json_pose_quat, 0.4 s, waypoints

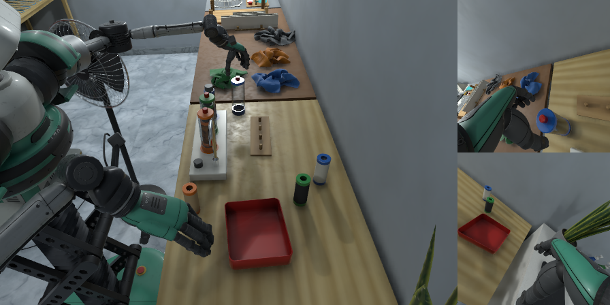R 421 -251 304, 0 0 -100, 100 0 0, 96, tips 15 -12 123, 21 106 124, 4 106 125, -13 107 122, -28 104 102. L 550 598 209, -1 0 -100, -79 -61 1, 77, tips 15 -1 125, 21 -93 126, 3 -93 125, -12 -93 122, -28 -94 107. Base. Camera 543 -583 806, -3 75 -66, 100 0 -4
{"right": {"position": [0.421, -0.251, 0.304], "rotation": [0.000, -0.707, -0.707, 0.000], "gripper": 0.096, "thumb": [0.015, -0.012, 0.123], "index": [0.021, 0.106, 0.124], "middle": [0.004, 0.106, 0.125], "ring": [-0.013, 0.107, 0.122], "little": [-0.028, 0.104, 0.102]}, "left": {"position": [0.550, 0.598, 0.209], "rotation": [0.001, 0.897, -0.441, -0.004], "gripper": 0.077, "thumb": [0.015, -0.001, 0.125], "index": [0.021, -0.093, 0.126], "middle": [0.003, -0.093, 0.125], "ring": [-0.012, -0.093, 0.122], "little": [-0.028, -0.094, 0.107]}, "base": [0.000, 0.000, 0.000]}

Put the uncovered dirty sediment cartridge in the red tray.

{"left": {"position": [0.551, 0.599, 0.209], "rotation": [0.001, 0.896, -0.443, -0.004], "thumb": [0.016, -0.001, 0.125], "index": [0.021, -0.092, 0.126]}, "base": [0.002, 0.000, 0.000]}
